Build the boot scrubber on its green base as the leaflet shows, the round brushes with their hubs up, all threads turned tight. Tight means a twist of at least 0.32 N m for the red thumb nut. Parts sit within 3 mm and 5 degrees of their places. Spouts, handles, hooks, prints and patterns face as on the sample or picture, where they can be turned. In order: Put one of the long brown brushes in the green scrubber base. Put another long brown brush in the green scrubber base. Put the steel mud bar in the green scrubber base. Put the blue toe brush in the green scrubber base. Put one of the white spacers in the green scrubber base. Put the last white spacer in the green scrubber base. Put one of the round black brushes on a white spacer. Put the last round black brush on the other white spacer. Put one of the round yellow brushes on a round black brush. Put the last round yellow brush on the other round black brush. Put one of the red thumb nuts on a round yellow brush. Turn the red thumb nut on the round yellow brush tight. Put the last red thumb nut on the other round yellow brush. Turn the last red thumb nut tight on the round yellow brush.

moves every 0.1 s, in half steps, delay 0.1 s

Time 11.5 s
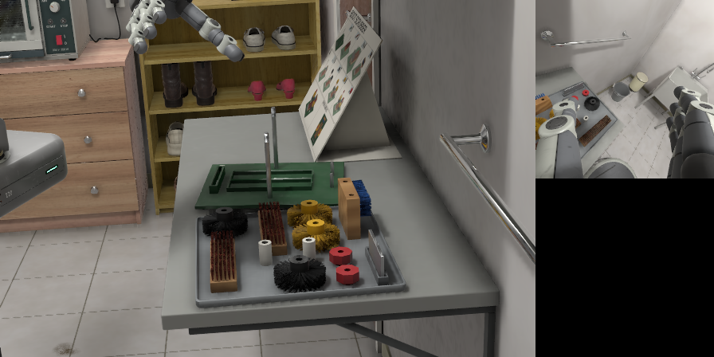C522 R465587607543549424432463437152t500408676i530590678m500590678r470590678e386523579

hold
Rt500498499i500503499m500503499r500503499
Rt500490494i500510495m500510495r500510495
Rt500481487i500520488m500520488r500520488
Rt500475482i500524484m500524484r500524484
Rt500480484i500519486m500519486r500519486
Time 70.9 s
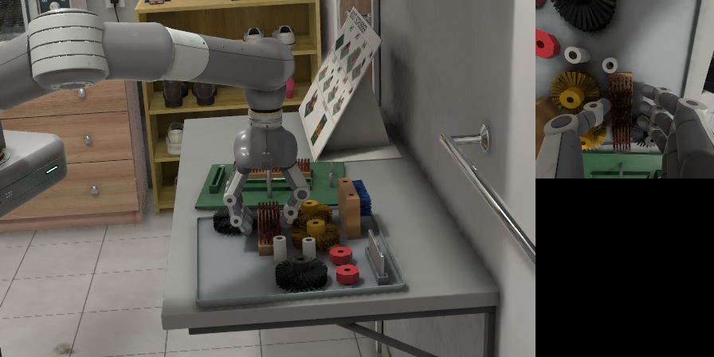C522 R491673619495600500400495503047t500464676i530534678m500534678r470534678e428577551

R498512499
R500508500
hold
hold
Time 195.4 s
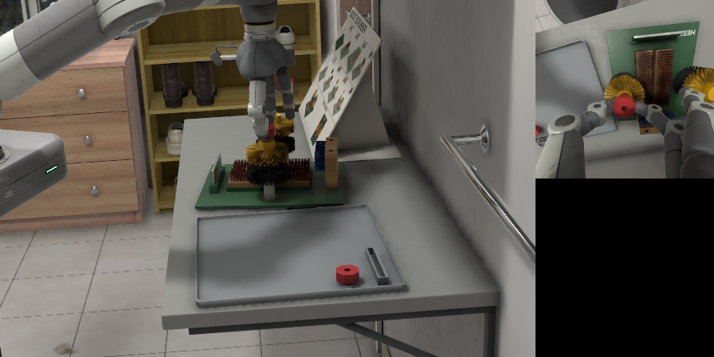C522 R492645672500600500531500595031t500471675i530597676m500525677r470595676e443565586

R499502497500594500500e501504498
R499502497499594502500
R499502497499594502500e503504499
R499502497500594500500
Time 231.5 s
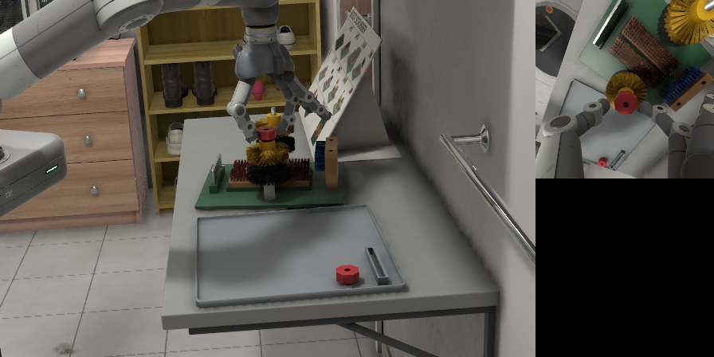C522 R493646670500600499584500554048t500463675i530625657m500535678r470622659e442564586

R502500496500482500500
R501500498498490499500
hold
hold
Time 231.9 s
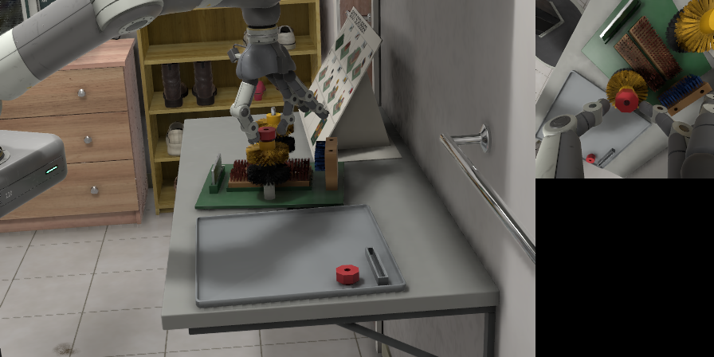C522 R493646669500600499577501564048t500463675i530625657m500535678r470622659e443565586

hold
R496498505502502501500
R496498509
R495500511502504501500
R495500511
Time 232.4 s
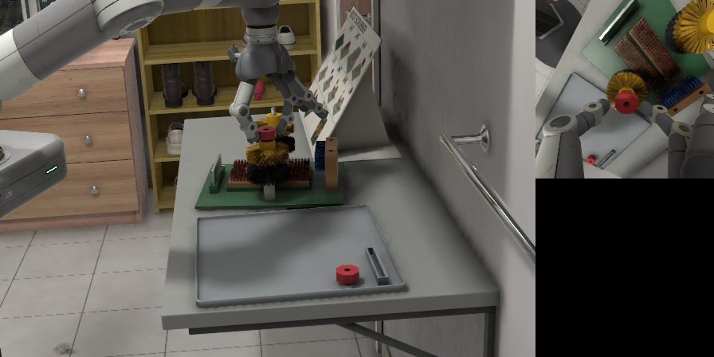C522 R492646670500600499578500563048t500463675i530625657m500535678r470622659e443565586

R497500507
hold
hold
hold
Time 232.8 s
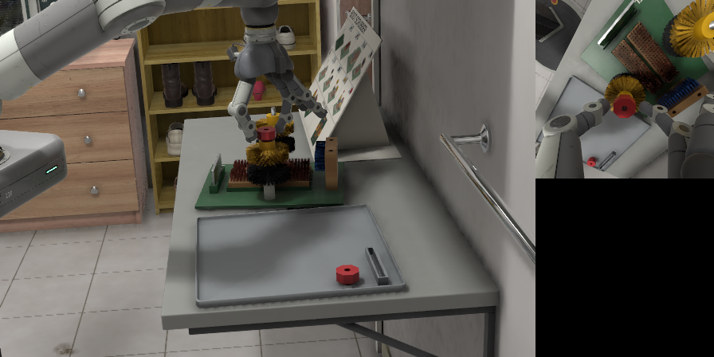C522 R492646672500600500579500562048t500463675i530625657m500535678r470622659e443565587

Rt500508500m500492500r500503497
Rt500511500m500489500
Rt500511500m500489500
Rt500503500m500495499r500503498
R500498500500502500500t500512496i500497503m500480493r500500499
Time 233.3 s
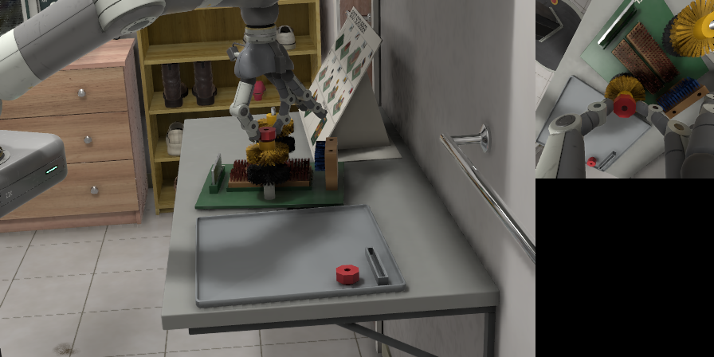C522 R492646672500600500579500562033t500470676i530625657m500527678r470622660e443565587

R500500500t500523490i500493506m500464483r500496503
Rt500528488i500491508m500457478r500492506
Ri500492506m500459479r500492506
R500498500500506500500t500529488i500492506m500457478r500492506
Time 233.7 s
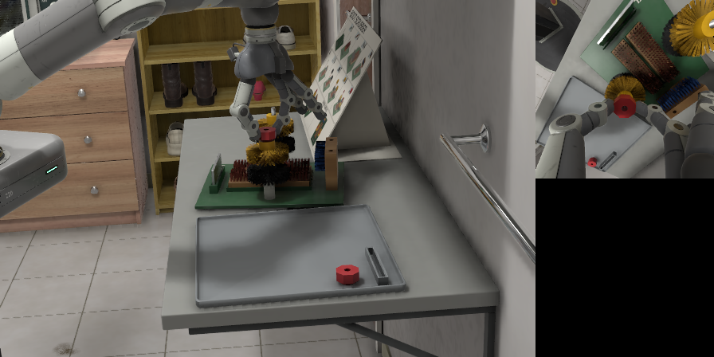C522 R492646672500600500579500561030t500472675i530618663m500526677r470617663e443565587

R500498500500512500500i500493505r500492505
R500498500500514500500r500492505
R500498500500514500500r500492505
R500498500500514500500i500501499r500492505
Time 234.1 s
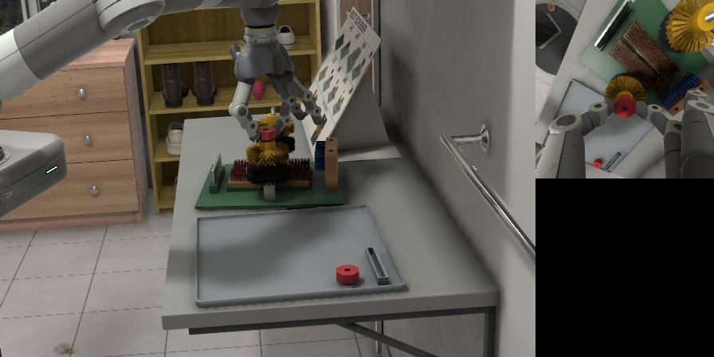C522 R492646672500600500583500555030t500472675i530607671m500526677r470607669e443565587

R500498500500516500500r500492505
R500498500500516500500r500492504
R500498500500518500500e502504496
R500498500500518500500
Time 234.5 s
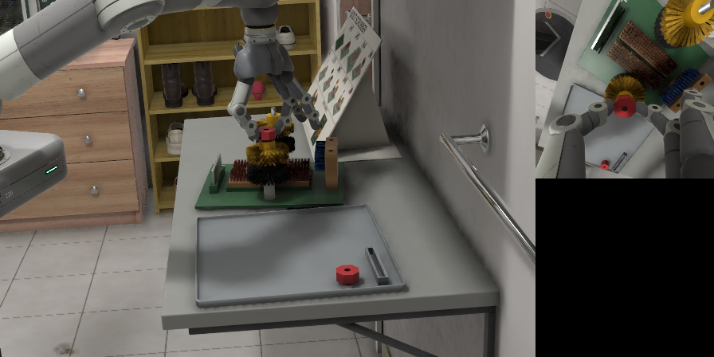C522 R492646672500600500588500548030t500472675i530603673m500526677r470598675e443564587

R500498500500516500500r500498501
R500498500500512500500
hold
hold
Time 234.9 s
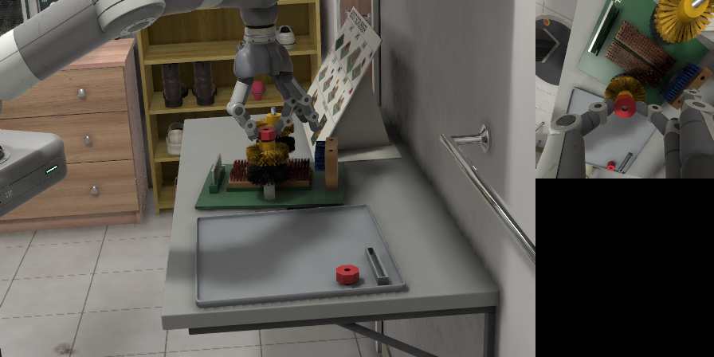C522 R492646672500600501590500543031t500472675i530603674m500526677r470595676e443565586

hold
hold
R500496500
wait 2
Rt500515495i500503498m500476492
Rt500501500i500501500m500499500
Rt500499500m500501500
Rt500498500m500502500
Rt500497499i500501500m500502499
Rt500495500i500506496m500505500r500508496
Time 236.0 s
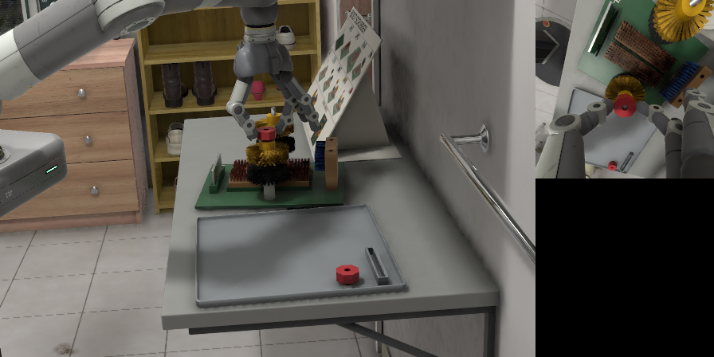C522 R492646672500600501591500541037t500469676i530603673m500529678r470595676e443565586

R499500502t500494500i500512492m500505500r500517491
Rt500496500i500516488r500522486
R500500500t500498500i500514490
Ri500507495r500513490
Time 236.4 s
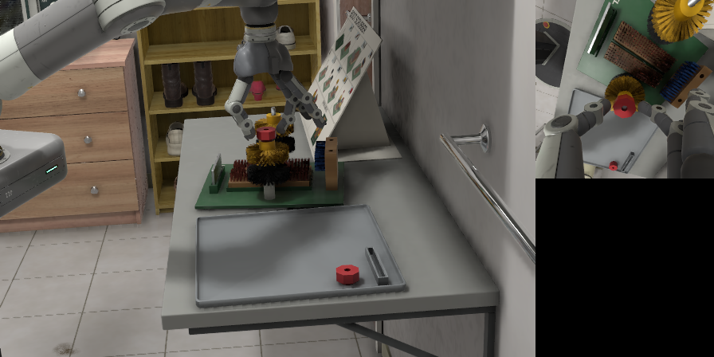C522 R492646672500600501592500540046t500464676i530612668m500534678r470610668e443565586

R501500498i500505496r500509493
Ri500505495
Ri500505496
Ri500505496r500501499
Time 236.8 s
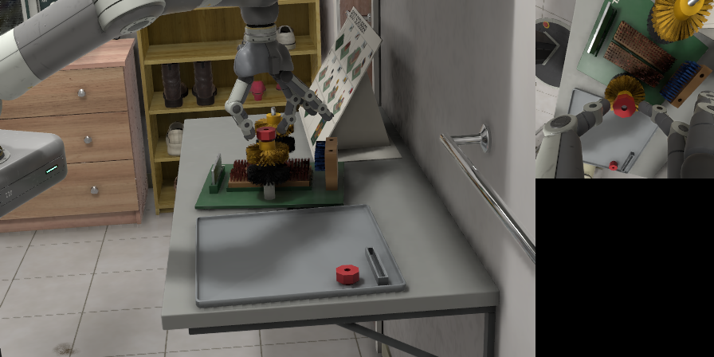C522 R492646672500600500592500540047t500463676i530620661m500534678r470623658e443565586

hold
hold
R498490499
R501480494500498500500i500501499
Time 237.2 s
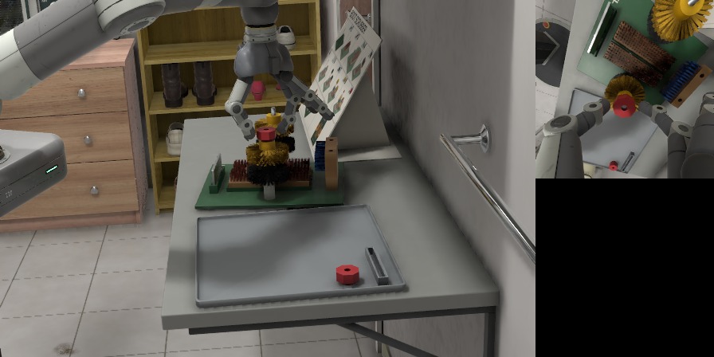C522 R492646672500600501592500540047t500463676i530624658m500534678r470624657e443565586

R508472477500494500500
R515474456500490500500
R523484432501488498500e479494458
R529496414501490498500e479502447
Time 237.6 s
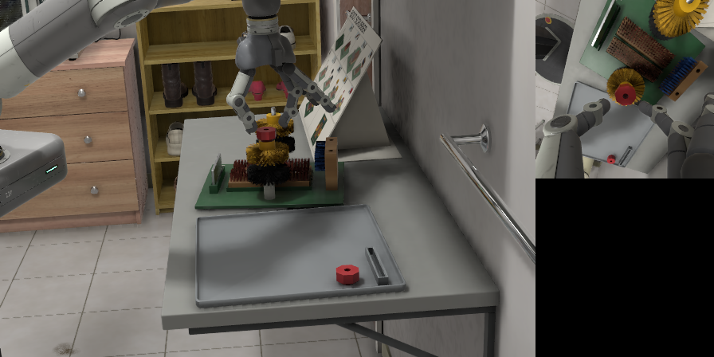C522 R494641667500600501590500544047t500463676i530625657m500534678r470624657e440562584

R531508404500492500500e479506447
R532514403500492500500e480508452
R534520403498494499500e481510454
R534522403498494499500e482512457
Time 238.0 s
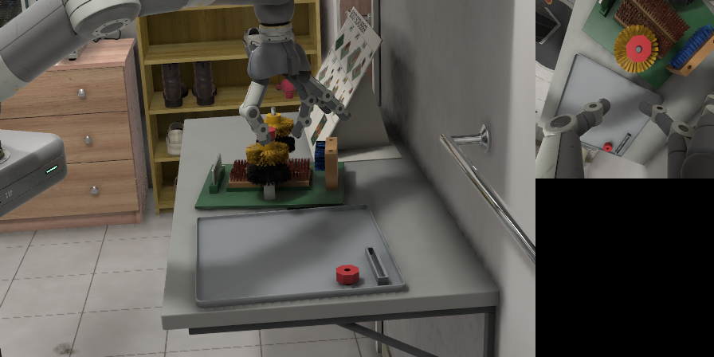C522 R500642647501600501586499551047t500463676i530625657m500534678r470624657e435563572

R531522404500494500500e483512460
R531522404500494500500e483514464
R533524405498492499500e484516467
R532526407498492499500e487516470
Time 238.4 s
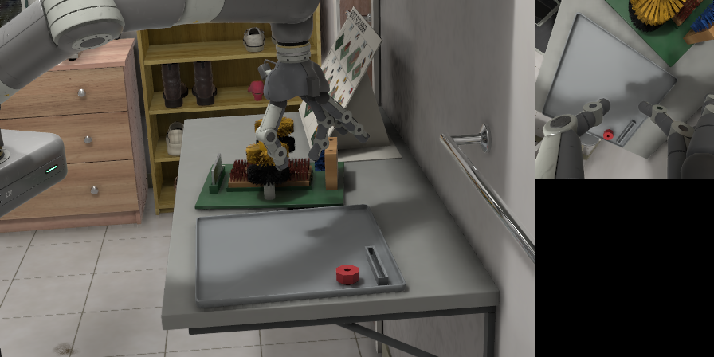C522 R508646625501600501584499555047t500463676i530625657m500534678r470624657e431566562

R533524405500492500500e489518471
R531524404500494500500e490520474
R532528407499494497500e493522477
R531532409499494497500e496524479
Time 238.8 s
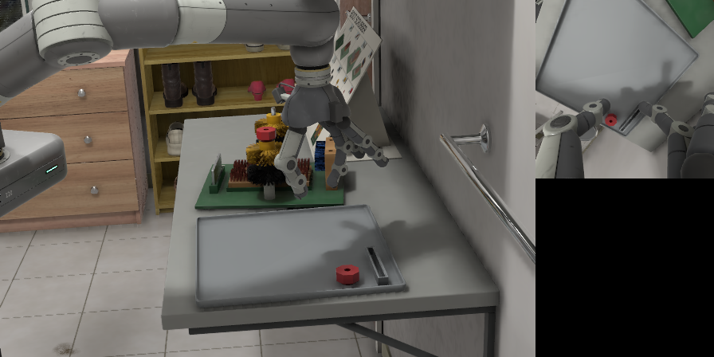C522 R515652604500600502580499560047t500463676i530625657m500534678r470624657e429570556

R530536411498492499500e499528482
R529542414498492499500
R523546432501490498500
R515544452501490498500
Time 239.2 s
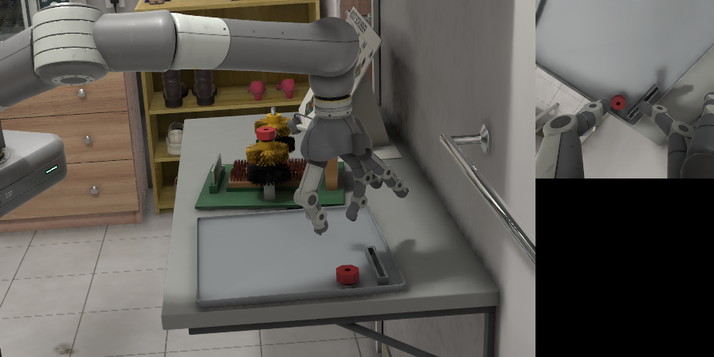C522 R522660584501600501576498564047t500463676i530625657m500534678r470624657e429577552

R509536474498494499500
R503526493498496499500
hold
R498502499
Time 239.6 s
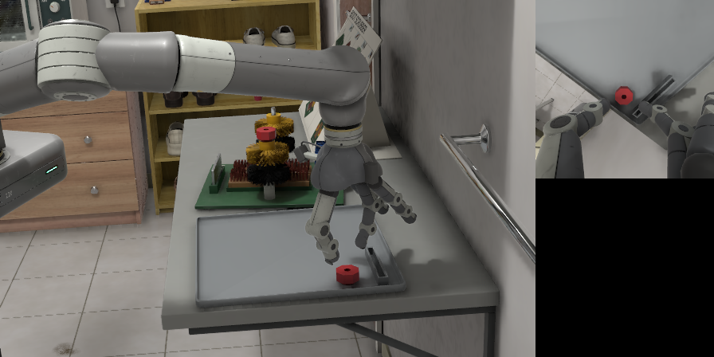C522 R525669577501600502573498569047t500463676i530625657m500534678r470624657e430582551

hold
hold
hold
hold
R500506500
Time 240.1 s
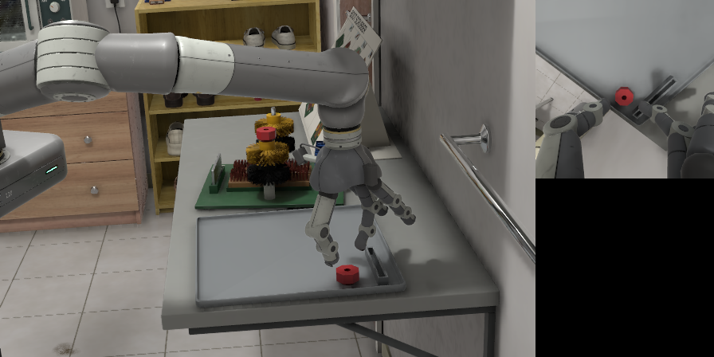C522 R524669577502600502573498569047t500463676i530625657m500534678r470624657e430582550

R500514500
R500522500
R499526502500498500500e504520495
R499528502
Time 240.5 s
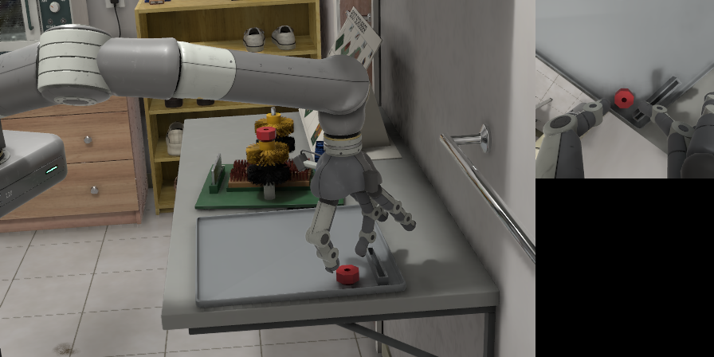C522 R524673577501600502572498569047t500463676i530625657m500534678r470624657e430583550

R500528500
R500524500
R500516500
R500506500
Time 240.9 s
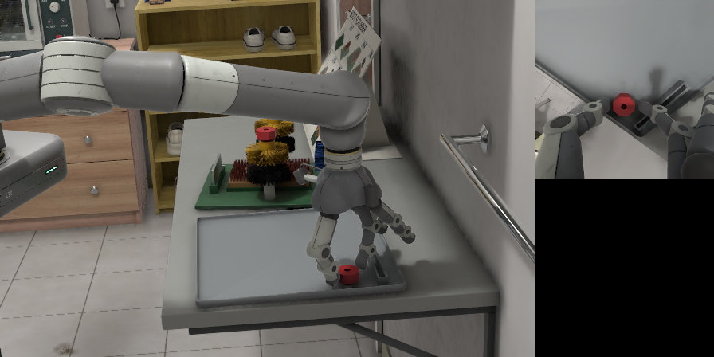C522 R524678577501600502572498569047t500463676i530625657m500534678r470624657e431587550

R500502500
R500500500
hold
Rt500504500m500496500
Rt500511500m500490500
Rt500503500i500499501m500495499r500499501
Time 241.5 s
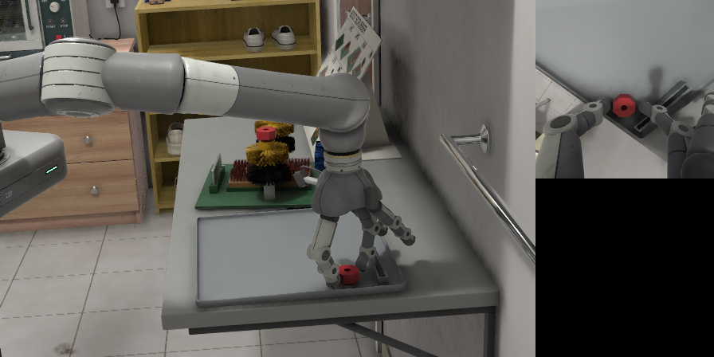C522 R524679577502600502572498569046t500464676i530625657m500533678r470624657e431587550

Rt500501500i500499500m500498500r500501500
Rt500501500m500497500
Rt500508498i500496503m500489497r500497503
Rt500513497i500495505m500481494r500493506
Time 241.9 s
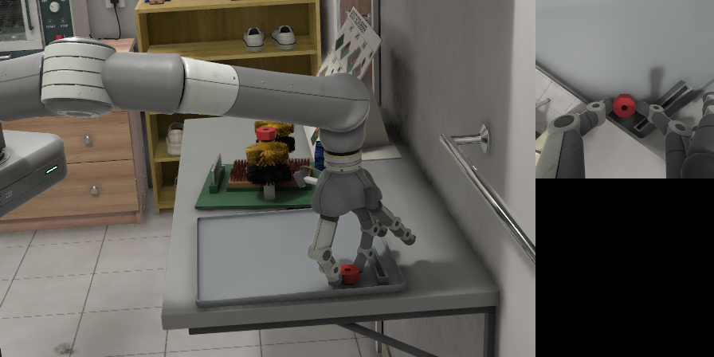C522 R524679577502600502572498569036t500468676i530623658m500528678r470625657e431587550

Rt500514496i500493506m500480493r500490508
Ri500492506r500490508
Rt500513496i500492506r500493505
R500498500i500492505r500497502
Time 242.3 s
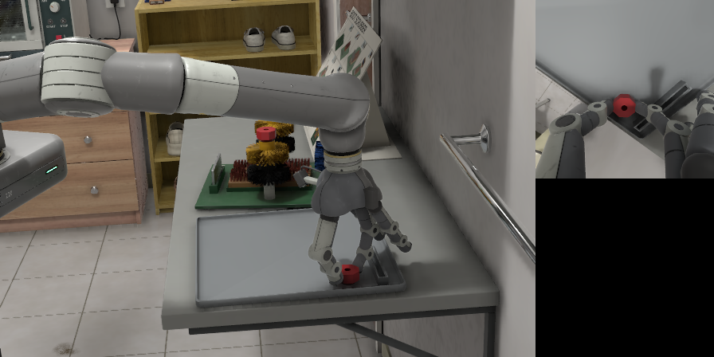C522 R524679577502600502572498569031t500471675i530616664m500526677r470612667e431587550

R500490500i500492505r500498501
R499478502500498500500i500492505r500497502
R495460515500486500500i500492505r500496503
R492448534500476500500i500492505r500495503e497472507
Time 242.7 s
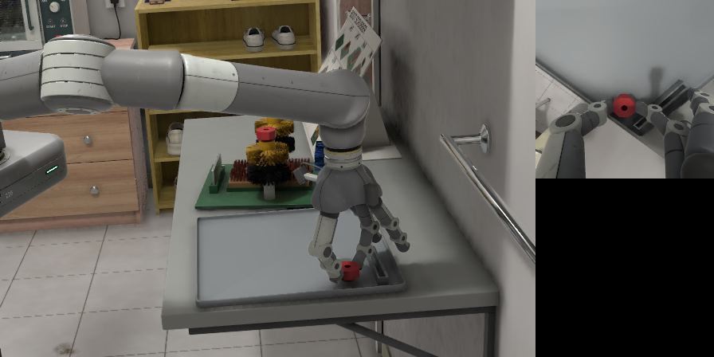C522 R524676578502600502572498570031t500471675i530607670m500526677r470608670e431586550

R489444561498474499500i500492504r500499501e501470513
R484446581500474500500
R481452592499476502500r500500499
R481456594499482502500i500497501r500501499
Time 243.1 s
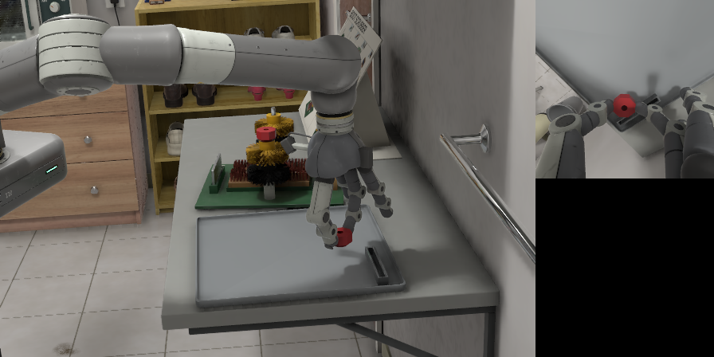C522 R522665590502600502557498582031t500471675i530597675m500526677r470606672e430579553

R480462596500484500500r500499500e513478530
R480466596500484500500r500496502e515482531
R481468599502484501500e517482536
R480468600502482501500r500495503e518482538
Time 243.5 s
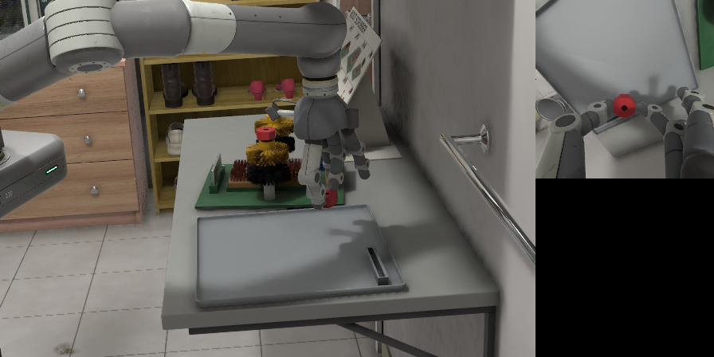C522 R517656611502600501545499589031t500471675i530595676m500526677r470604672e433572560

R481468599500480500500r500496502e519484541
R479468598500478500500e519482546
R478468600502478501500e520486548
R481466599502478501500r500498501e521488551
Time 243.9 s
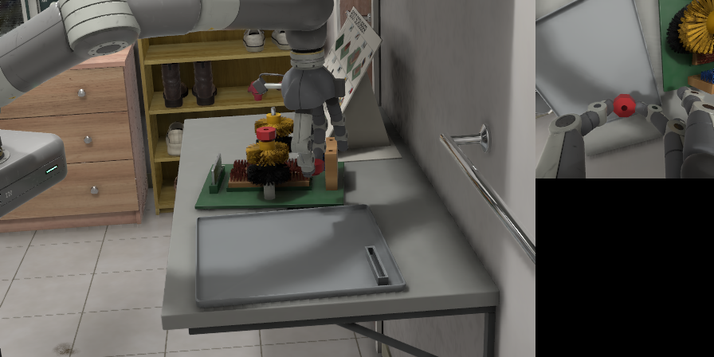C522 R513649633501600501531499595031t500471675i530594676m500526677r470598675e437568569

R481468599500478500500e522488555
R479470598500478500500e520488559
R479468598502480501500e518488563
R479468598502480501500e518490564
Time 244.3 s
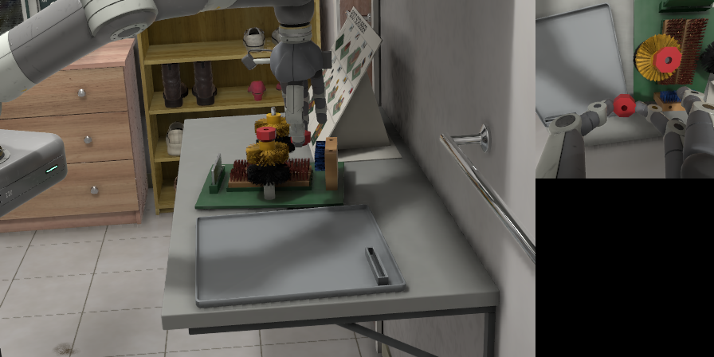C522 R508642655501600501514499599031t500471675i530594676m500526677r470597676e442565581

R481468599500478500500e516492568
R481468599500478500500e514494572
R478470600502482501500e512496573
R478474600503482499500e510496576
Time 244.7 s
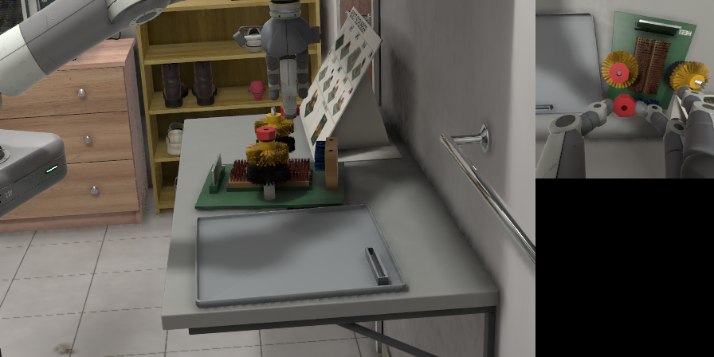C522 R504635677500600501498499600031t500471675i530594676m500526677r470597676e445563597

R480478600501480498500e507500579
R480484600500480500500e507506584
R479498598500476500500e506514581
R480514590501470498500e506520572
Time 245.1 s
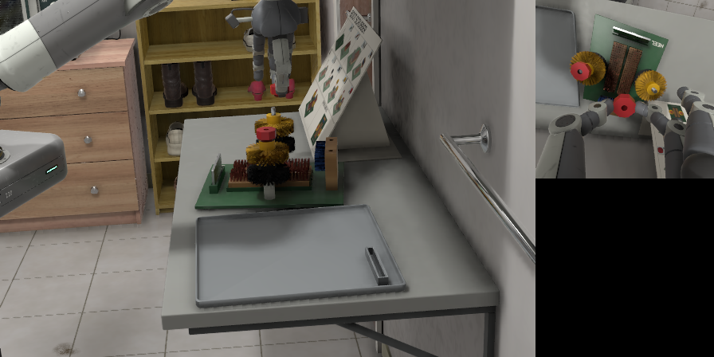C522 R499630700499600502483498599031t500471675i530594676m500526677r470597676e447563615

R486534566503470499500
R493546541503474499500
R497540516501482498500
R498528505500490500500
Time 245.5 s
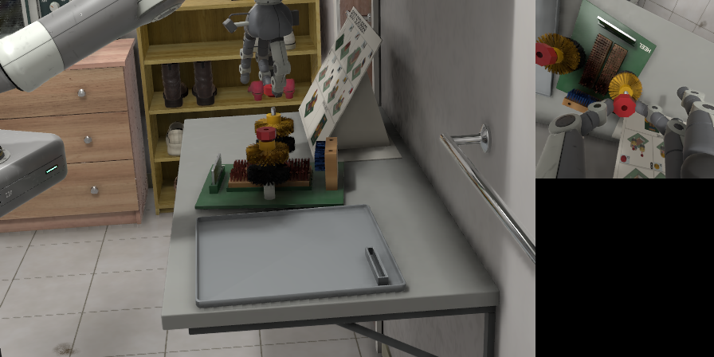C522 R496636715499600502462498592031t500471675i530594676m500526677r470597676e448569627

R497512501
hold
hold
hold
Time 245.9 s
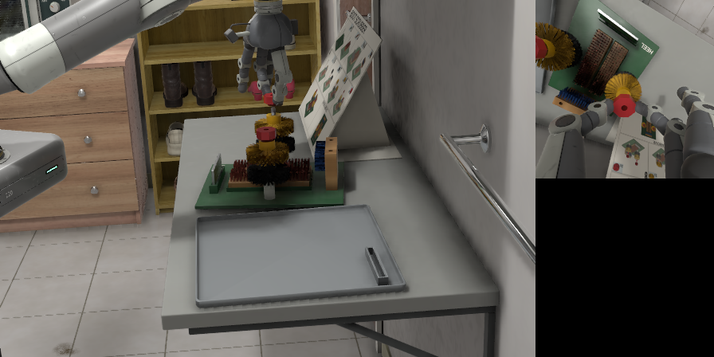C522 R495640716499600502458498591031t500471675i530594676m500526677r470597676e449570628

hold
R501504498
R500508500
R502510501
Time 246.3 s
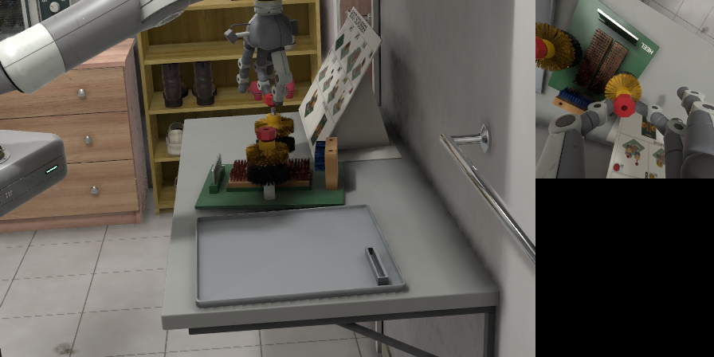C522 R495641716499600502458498591031t500471675i530594676m500526677r470597676e449570628

R500508500
R500508500
R500510500501500498500
R500510500
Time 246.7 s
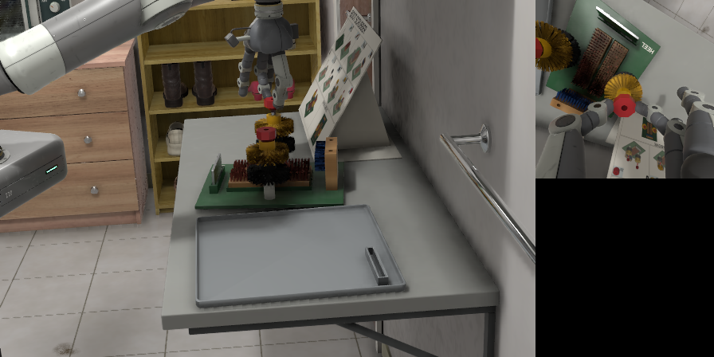C522 R496643716499600502458498591031t500471675i530594676m500526677r470597676e449571628

R500506500
R500504500
hold
hold
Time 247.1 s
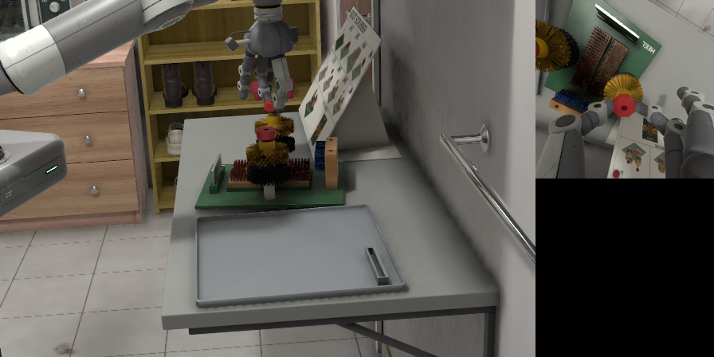C522 R495644716500600502458498591031t500471675i530594676m500526677r470597676e450572627

hold
R502498501498514499500t500515495m500478492
R500498500496532500500t500517494m500476491e499502508
R500498500498558499500
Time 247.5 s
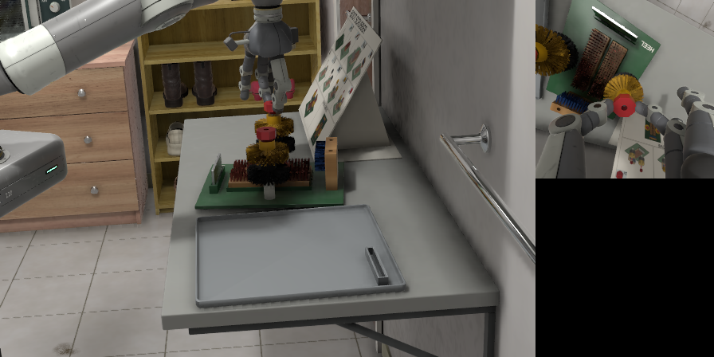C522 R495645716500600501465499594031t500471675i530594676m500525677r470597676e450572628

R501498498500584500500m500475491e502502501
R501498498500594500500
R501498498500596500500e503504499
R501498498500596500500
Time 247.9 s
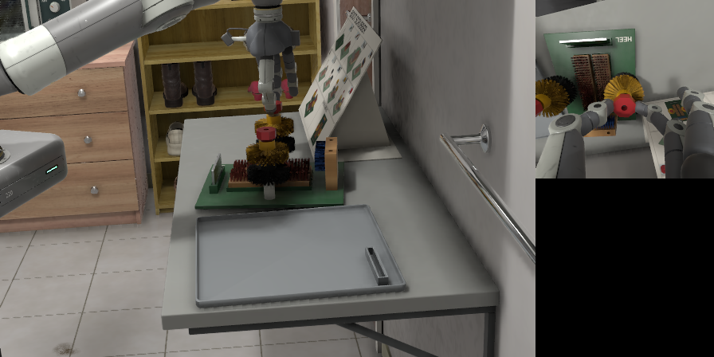C522 R495645716500600500527500596031t500471675i530594676m500525677r470597676e450572628

R501498498500596500500
R501498498500596500500e501502503
R501498498500594500500
R501498498500594500500e502504501
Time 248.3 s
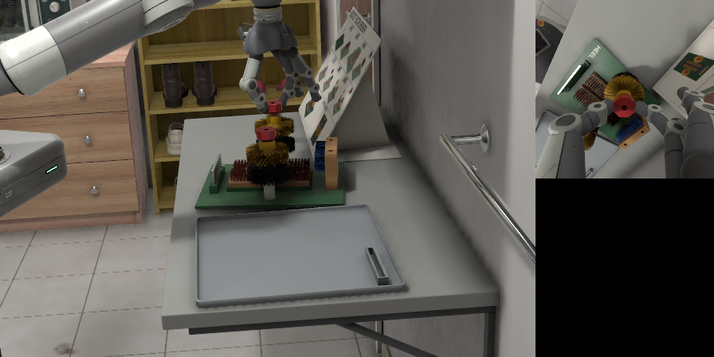C522 R496645716500600500585499553031t500471675i530594676m500525677r470597676e450573628

R499498497500596500500
R499498497499596502500e502504501
R498498499499594502500
R498498499500596500500
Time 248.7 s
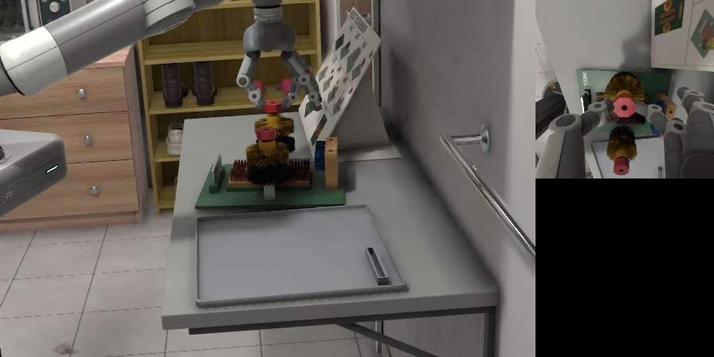C522 R496645716500600500598500482031t500471675i530594676m500525677r470597676e450574628

R498498499500596500500e502506496
R498498499502594501500
R498498499502594501500
R497498501500594500500e502506501
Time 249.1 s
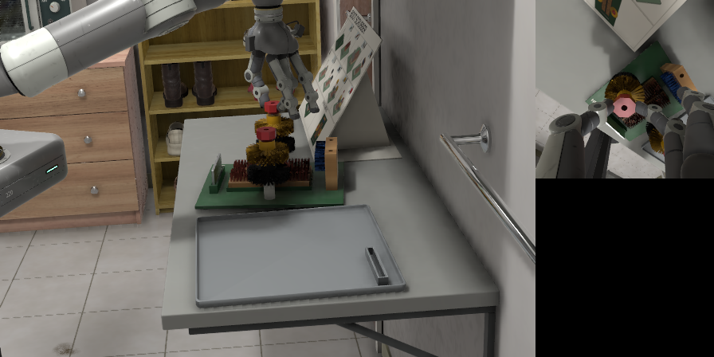C522 R496645716500600500561500421031t500471675i530594676m500525677r470597676e451574628

R497498501500596500500
R497498501502596501500
R499498502500594500500e502506501
R499498502500592500500
